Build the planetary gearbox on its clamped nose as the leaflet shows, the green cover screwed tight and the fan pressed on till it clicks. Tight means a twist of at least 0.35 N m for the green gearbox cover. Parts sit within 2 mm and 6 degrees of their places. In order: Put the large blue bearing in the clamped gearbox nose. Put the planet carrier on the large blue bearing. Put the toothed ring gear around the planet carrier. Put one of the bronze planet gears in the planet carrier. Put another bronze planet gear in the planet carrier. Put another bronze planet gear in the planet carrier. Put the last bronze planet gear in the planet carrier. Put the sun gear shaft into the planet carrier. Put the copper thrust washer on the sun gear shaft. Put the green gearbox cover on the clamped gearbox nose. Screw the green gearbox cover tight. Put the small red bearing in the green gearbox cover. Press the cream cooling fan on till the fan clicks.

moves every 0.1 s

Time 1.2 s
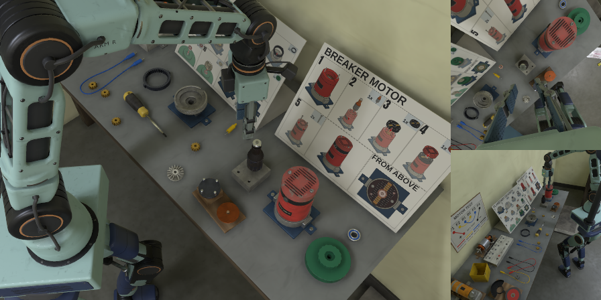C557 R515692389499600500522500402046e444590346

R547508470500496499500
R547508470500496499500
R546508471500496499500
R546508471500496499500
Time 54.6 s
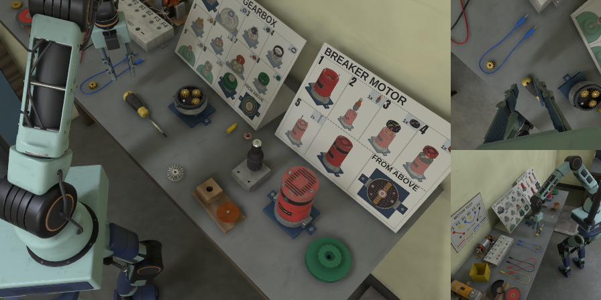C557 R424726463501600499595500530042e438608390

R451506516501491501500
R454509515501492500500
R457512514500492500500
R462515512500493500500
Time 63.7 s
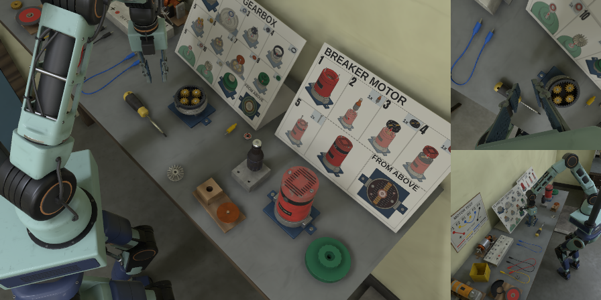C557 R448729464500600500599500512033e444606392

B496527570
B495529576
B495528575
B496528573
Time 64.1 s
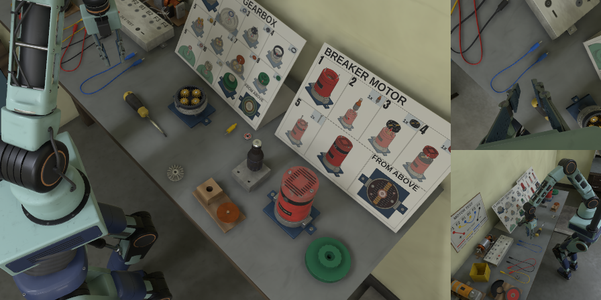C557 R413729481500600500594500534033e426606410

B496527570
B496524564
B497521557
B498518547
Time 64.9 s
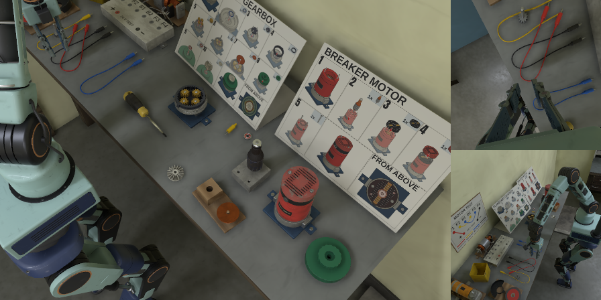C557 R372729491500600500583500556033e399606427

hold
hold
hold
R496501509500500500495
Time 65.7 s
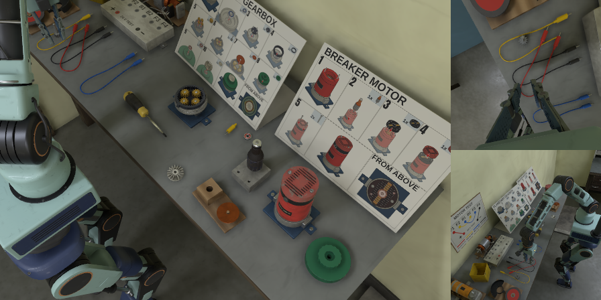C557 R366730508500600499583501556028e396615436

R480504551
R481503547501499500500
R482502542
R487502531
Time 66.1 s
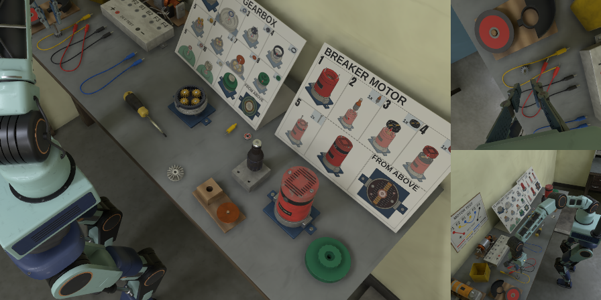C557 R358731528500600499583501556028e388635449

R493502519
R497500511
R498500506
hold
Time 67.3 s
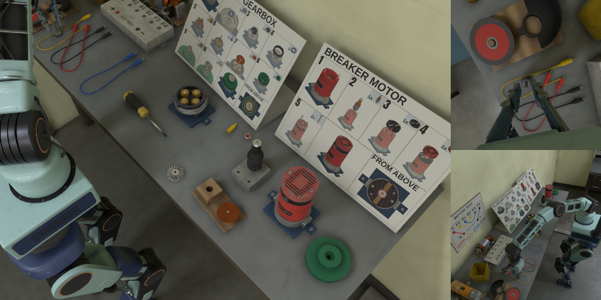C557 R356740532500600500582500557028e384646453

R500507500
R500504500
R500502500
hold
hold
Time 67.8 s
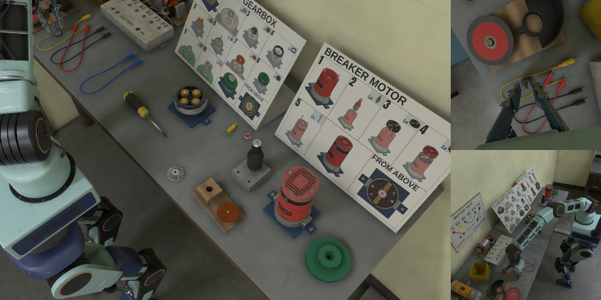C557 R356741532500600500583500557028e384647453

R500500500500500500472
hold
hold
hold
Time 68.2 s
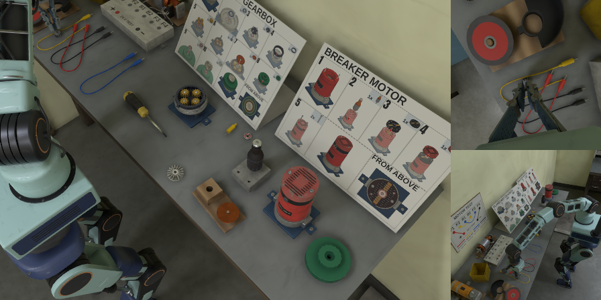C557 R356741532500600500583500556007e384646453

hold
hold
hold
hold
R500491500
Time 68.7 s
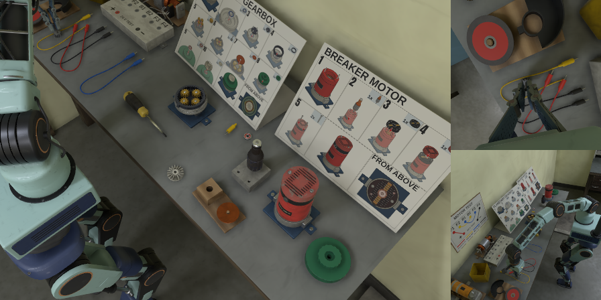C557 R356741532500600500583500557006e384647453

R501481500
R507473496
R514471490
R526473482500501500500
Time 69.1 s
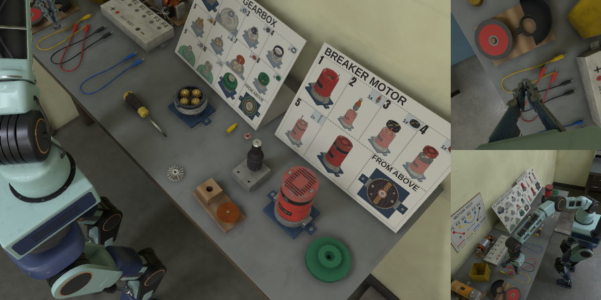C557 R360729530500600501583500556006e387638450

R536478475
R542484472499501500500
R543488471
R544492470
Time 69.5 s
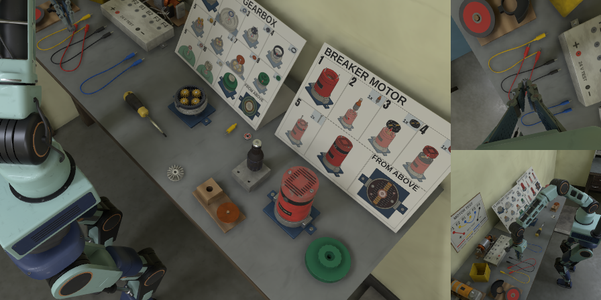C557 R378723517500600501583500555006e399620440

R544493470499501500500
R544495470
R543496470
R544496470
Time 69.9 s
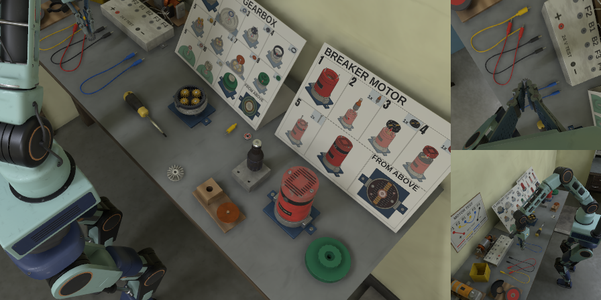C557 R397721504499600501584500555006e409609429

R544496470499501500500
R544496470
R544496470
R543496470499501499500
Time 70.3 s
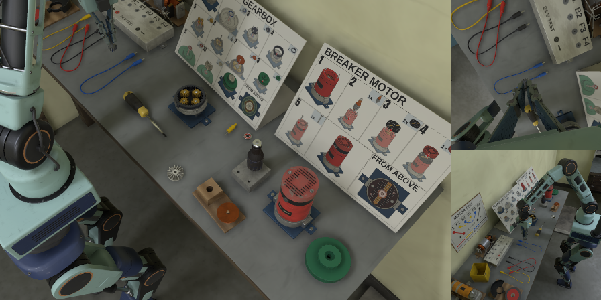C557 R417719490499600501584500554006e416602418

R543496470
R545496470
R544496470499501500500
R544497470
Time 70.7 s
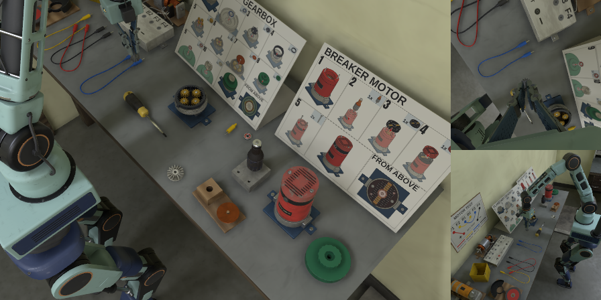C557 R436718477500600500585500552006e421597408

R543497471
R544497470
R544497469500501500500
R544498470
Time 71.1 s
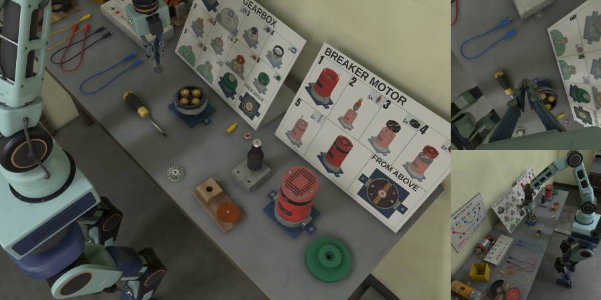C557 R455717464499600501586500552006e426595400

R544500470499501499500
R541503472499501499500
R537505474
R530508479
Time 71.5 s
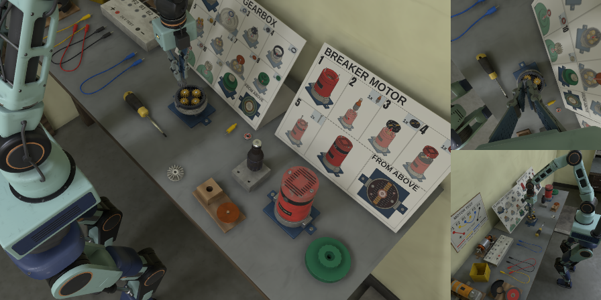C557 R472718452500600500586500551006e431595395

R521512485
R511514493
R503513498
R500509500
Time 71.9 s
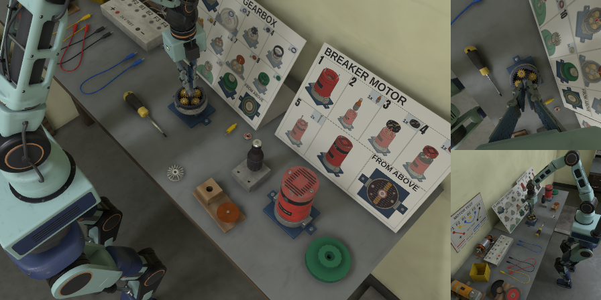C557 R476724449500600500586500551006e435597395

hold
R500501500
hold
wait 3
R499503500
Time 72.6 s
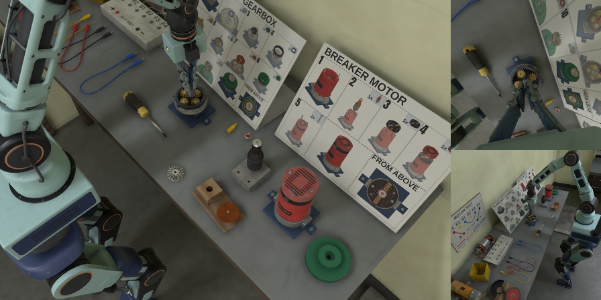C557 R476724449500600500586500551006e436598396

R499505499500499500500
R499506499500498500500
R500505500
R500504500
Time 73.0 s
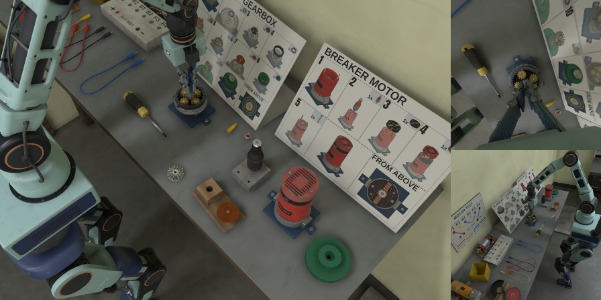C557 R476727449500600500585500553006e437599397

R500502500
hold
R500500500
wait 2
R500503500
R500505500
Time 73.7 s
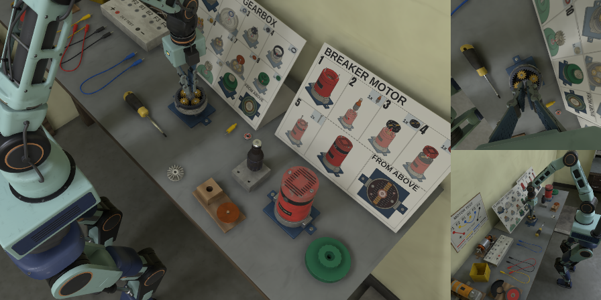C557 R476728449500600500585500552006e437599397

R500505500
R500503500
hold
R500501500500500500513
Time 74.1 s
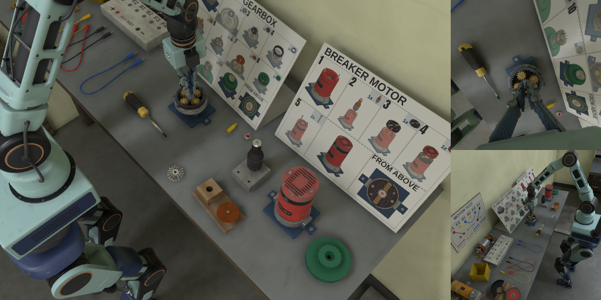C557 R476729449500600500585500552006e438599397

hold
hold
hold
hold
hold
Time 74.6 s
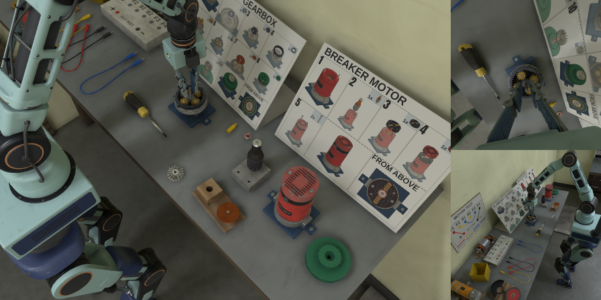C557 R476730449500600500585500552020e438600398

R500491500
R500481500
R500476499
R501478495
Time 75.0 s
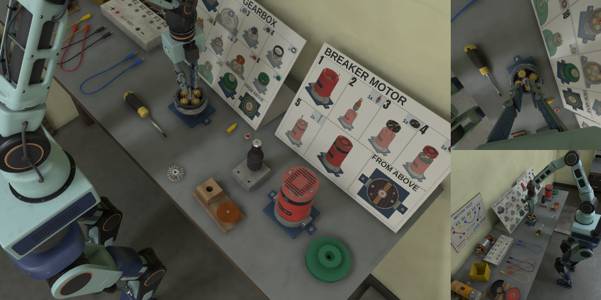C557 R476723449500600500585500552020e435597395

R506482480
R511487465500500500540
R514492456500500500540
R515496451500500501540
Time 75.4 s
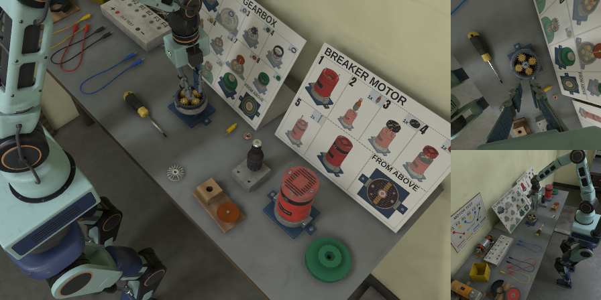C557 R480717436501600500585499552026e430593387

R516499449500500501540
R516501448499500500534
R516502449
R516503449
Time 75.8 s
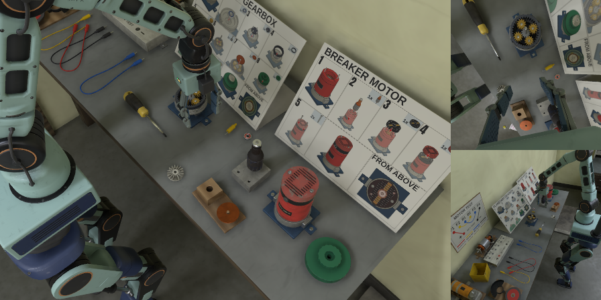C557 R487717414500600500585500553072e429591379

R516503449
R516503449
R516504450
R516505450
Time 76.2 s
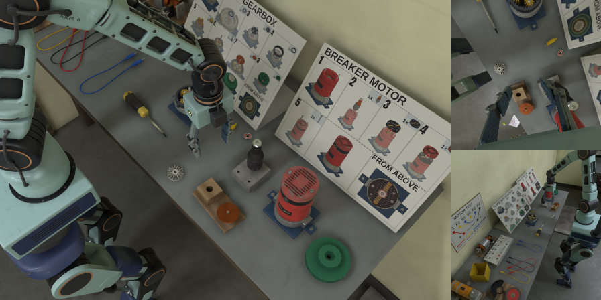C557 R493718392500600501585500553072e430591372

R516507449
R515509451
R514513454
R513516459
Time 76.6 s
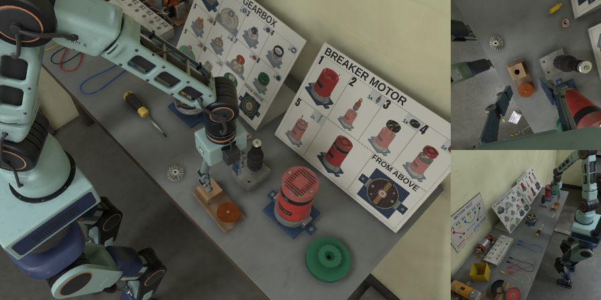C557 R500722370500600501585500553072e436593366

R510521468
R507525477
R504522488
R501517496
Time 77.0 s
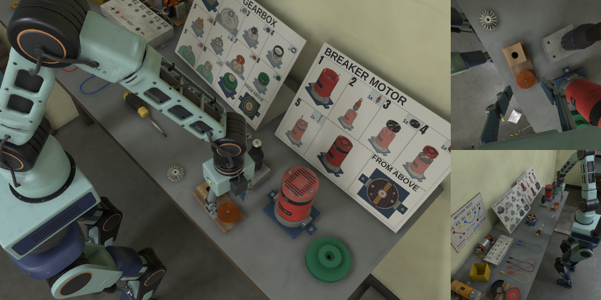C557 R503732360500600501585500552072e444598361

R499509500
R500504501
hold
R500501500
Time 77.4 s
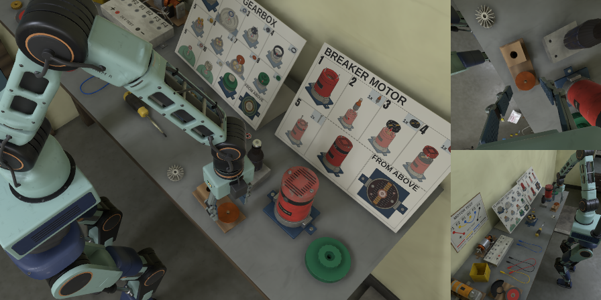C557 R503735360500600500585500552072e445599361

hold
hold
hold
R499507501
R498514502
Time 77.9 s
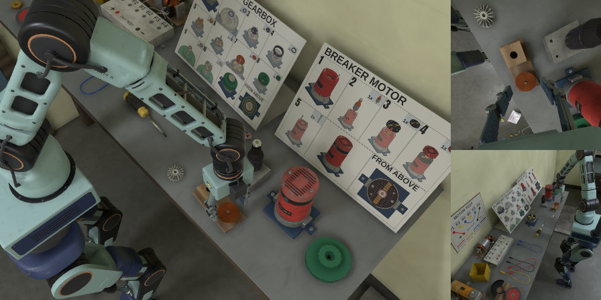C557 R503737360500600500585500552072e446599361

R499516501
R500513500
R500509500
R500505500
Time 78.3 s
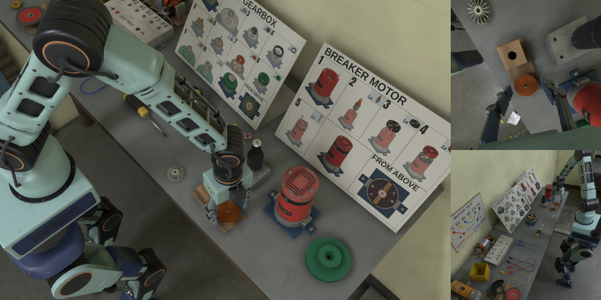C557 R503742360500600500585500552072e450602361

hold
R500501500
R500501500500501500460
R500500500500501500460
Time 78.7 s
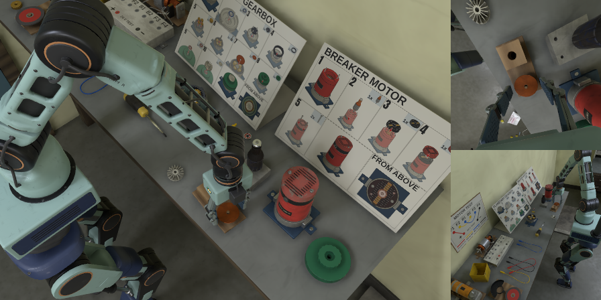C557 R503743360500600500586500552068e450602361

R500500500500500500460
R500500500500500500460
R500500500500500500490
R500500500500500500490
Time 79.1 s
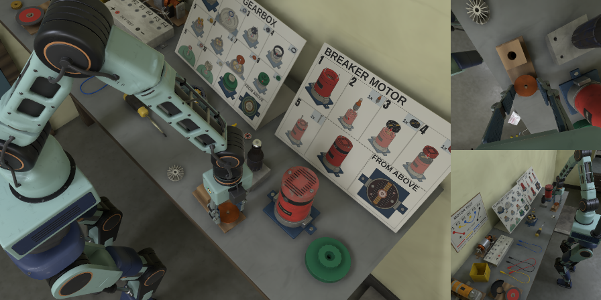C557 R503742360500600500586500552056e450602361

R500500500500500500490
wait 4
R500490500
R499480502
R496471511
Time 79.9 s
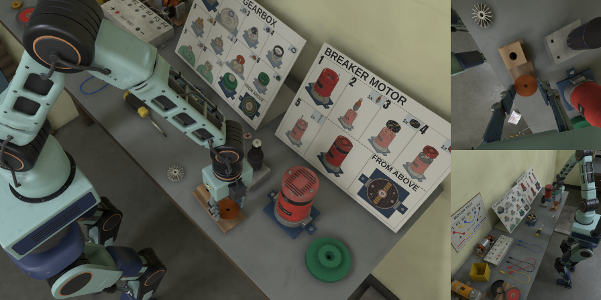C557 R502737361500600500586500552056e447600361

R493468522
R490471536
R487477546
R485483550
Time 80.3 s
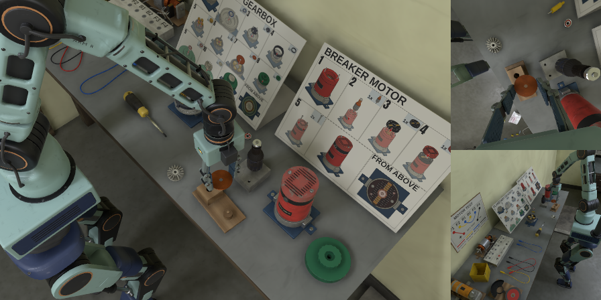C557 R498725377501600500586500552056e437594368

R484486552
R484488552
R484490553
R484491552
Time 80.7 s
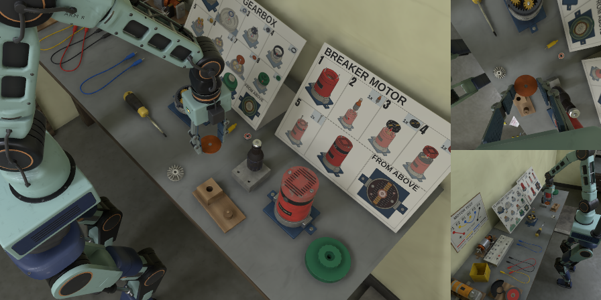C557 R491720400500600499586500552056e431591375

R484492553
R484493553
R484493554
R484494553
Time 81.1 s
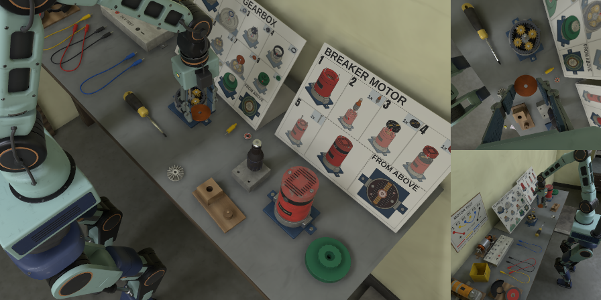C557 R484717423500600499586500552056e429591382

R484495553
R485497551
R486500547
R488505538
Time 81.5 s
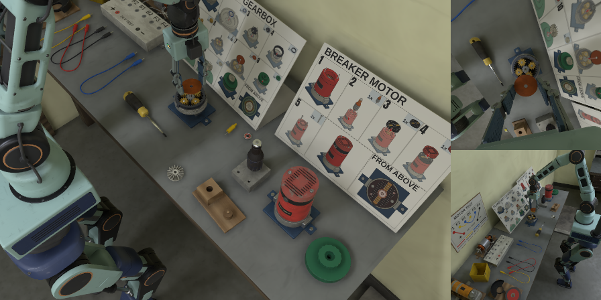C557 R477716444500600499585501552056e431594390

R491510527
R496514514
R500514505
R500509500
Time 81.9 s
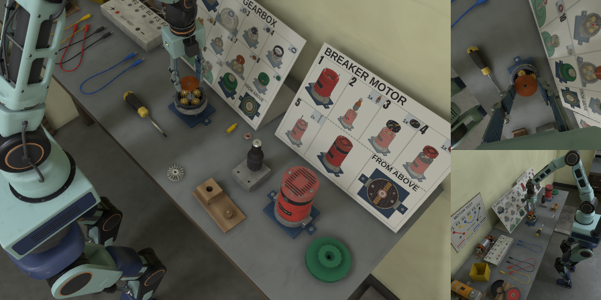C557 R476722450500600499586500552056e434597395

R500504499
hold
hold
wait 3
R500502499
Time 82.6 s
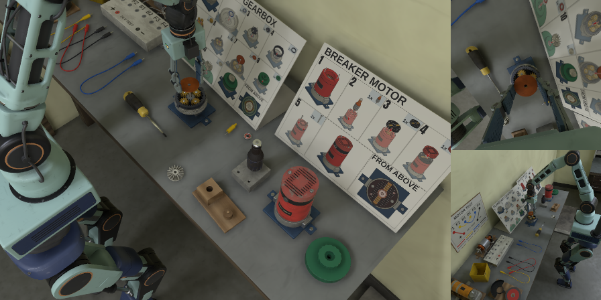C557 R476722450500600500586500552056e435597395

R500504498
R500505498
R500506499
R500509500
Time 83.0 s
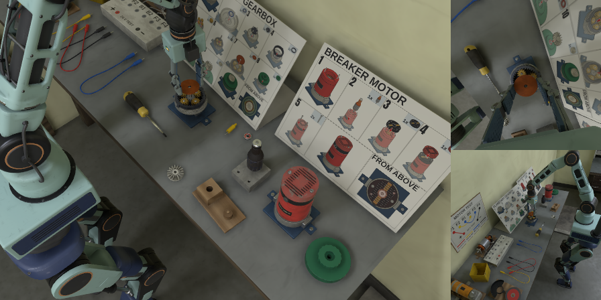C557 R476724449500600500586500552056e435598396

R500512500
R500514500
R500514500
R500511500
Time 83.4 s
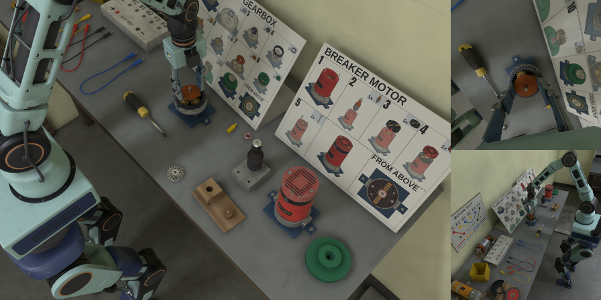C557 R476730449500600499586500552056e438600398

R500507500
R500504500
R500503500
hold
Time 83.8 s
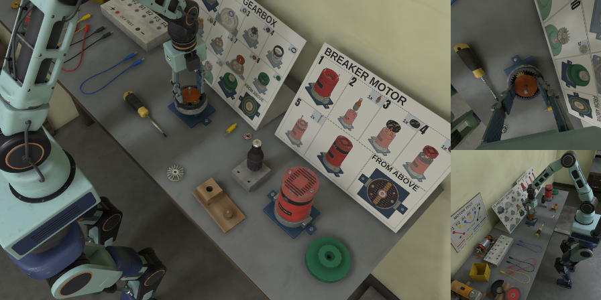C557 R476732449500600500586500552056e439601399

hold
hold
R500500500500500500510
R500500500500500500509
hold
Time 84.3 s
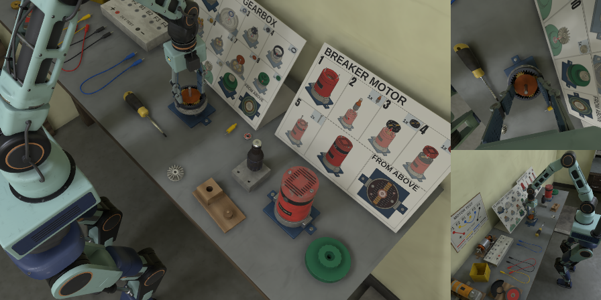C557 R476733449500600500586500552064e439601399

hold
hold
hold
R501490499
R502479497
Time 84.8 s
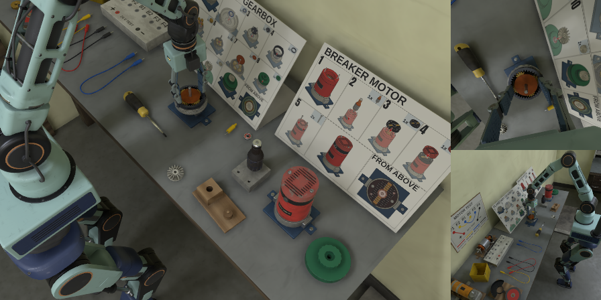C557 R476731449500600500586500552065e438600398

R508468489500502500500
R516462479500504500507
R523466468500506500500
R527474462500507501500
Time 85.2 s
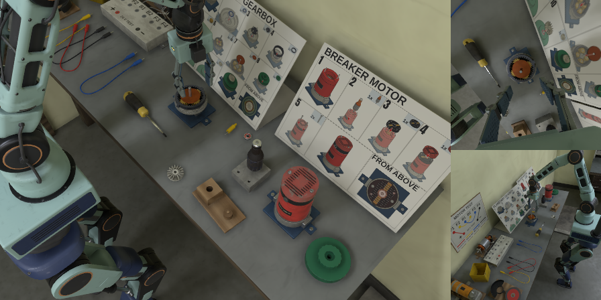C557 R482716440501600500588499547072e433594390

R530481459500508501500
R532486458500508500500
R532490457499508500500
R532491457499509500500
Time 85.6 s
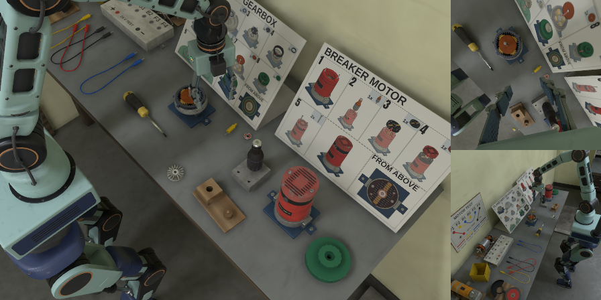C557 R496710422500600500593500536072e433593382

R533493455500509500500
R533494455500508500500
R533495455499508500500
R532495457499509500500
